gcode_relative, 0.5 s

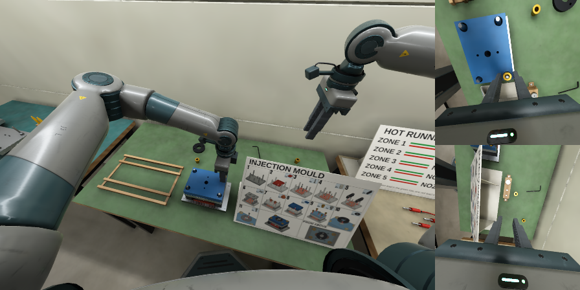R 472 -363 1198, 0 0 -100, 94 -33 0, 30. L 456 -69 981, 1 0 -100, 94 -33 1, 34. Base. Camera 135 -11 1540, 67 -6 -74, -10 -100 0

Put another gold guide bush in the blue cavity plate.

T2 G91 G1 X57.1 Y41.4 Z11.5 A0.1 B0.4 C0.0 S40.5
